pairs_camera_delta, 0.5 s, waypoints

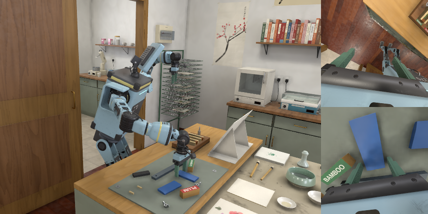R 114 369 1422, -4 96 26, -61 18 -77, 70. L 119 -225 2170, -4 97 26, -25 24 -94, 110. Base. Camera 742, 4 -96 -26

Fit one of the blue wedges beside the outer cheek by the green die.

R: position x=+0 y=+1 z=+0 rotation rx=+0.0 ry=+0.0 rz=-0.1 grip=-22 | L: position x=+0 y=+0 z=+0 | base forward=+0 left=+0 turn_left=+0.0
